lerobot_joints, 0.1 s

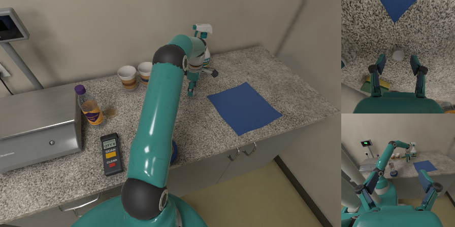R joints 9 -9 111 61 95 82, 312 -111 456, -6 99 -12, 99 5 -12, 96. L joints 51 38 64 -14 62 97, 390 651 37, 0 0 -100, -60 -80 0, 62. Torso joints 588. Camera 84 72 659, 19 59 -78, 95 -32 0
{"right_j1.pos": 8.6, "right_j2.pos": -9.1, "right_j3.pos": 111.3, "right_j4.pos": 60.8, "right_j5.pos": 95.4, "right_j6.pos": 81.8, "right_grip.pos": 100, "left_j1.pos": 50.9, "left_j2.pos": 38.1, "left_j3.pos": 64.4, "left_j4.pos": -14.0, "left_j5.pos": 62.1, "left_j6.pos": 97.4, "left_grip.pos": 65, "t1.pos": 588.4}

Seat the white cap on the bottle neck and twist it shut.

{"right_j1.pos": 8.6, "right_j2.pos": -9.2, "right_j3.pos": 111.3, "right_j4.pos": 60.8, "right_j5.pos": 95.4, "right_j6.pos": 81.8, "right_grip.pos": 100, "left_j1.pos": 51.1, "left_j2.pos": 39.4, "left_j3.pos": 64.8, "left_j4.pos": -14.5, "left_j5.pos": 60.5, "left_j6.pos": 97.8, "left_grip.pos": 23, "t1.pos": 588.5}
